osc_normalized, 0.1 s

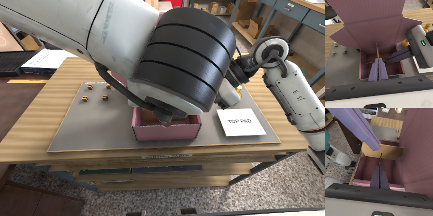R 418 -74 75, 1 68 -73, 100 -1 0, 2. L 396 -27 149, 62 -1 -79, -1 -100 0, 2. Base. Head -3 50. Camera 147 -4 414, 64 -4 -77, -6 -100 0

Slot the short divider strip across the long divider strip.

[0.000, 0.000, 0.000, 0.000, 0.000, 0.000, 1.00, -0.002, 0.001, -0.024, 0.000, 0.000, 0.000, 1.00, 0.000, 0.000, 0.000, 0.000, 0.000]
